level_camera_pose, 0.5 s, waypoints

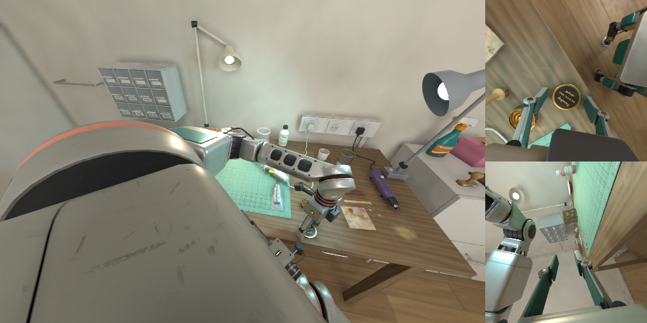R -2 483 279, -61 0 79, 0 100 0, 38. L 252 584 305, 0 100 0, -84 0 -55, 84. Camera 605, 0 64 77, 100 0 0
R500621320439500579500600500038 L563646326500600500416500445084

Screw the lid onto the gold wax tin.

R500621320440499580499600501038 L563646326500600500416500445044
